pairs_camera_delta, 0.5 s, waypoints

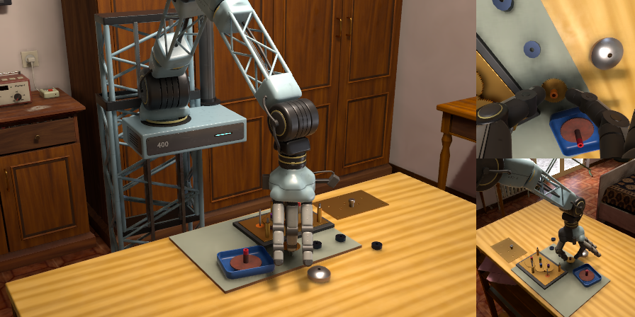R 120 178 1351, 2 94 34, -5 35 -94, 28, tips 0 -27 176, 30 123 159, 0 25 178, -30 125 157. Camera 699, -1 -94 -35

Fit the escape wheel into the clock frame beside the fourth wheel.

position x=+0 y=+2 z=+1 rotation rx=-0.1 ry=+0.0 rz=+0.0 grip=+1 thumb thumb_x=+0 thumb_y=+0 thumb_z=+0 index index_x=+0 index_y=+2 index_z=-1 middle middle_x=+0 middle_y=+0 middle_z=+0 ring ring_x=+0 ring_y=+0 ring_z=+1
